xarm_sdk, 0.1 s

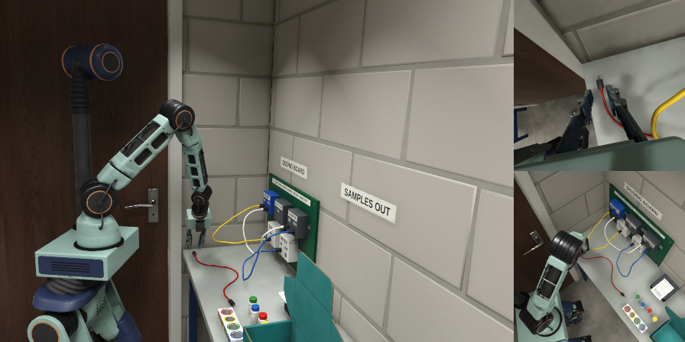R 249 421 66, -18 43 -88, 93 37 0, 32. Base. Camera 588 -1190 700, -5 98 -19, 100 6 4
arm.set_servo_cartesian([249.1, 420.8, 65.9, -179.8, -28.0, 111.7])
arm.set_gripper_position(195)
base.move(0.0, 0.0, 0.0)

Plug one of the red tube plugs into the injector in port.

arm.set_servo_cartesian([248.6, 424.9, 58.9, -179.8, -28.0, 111.7])
base.move(-0.1, 0.0, 0.0)
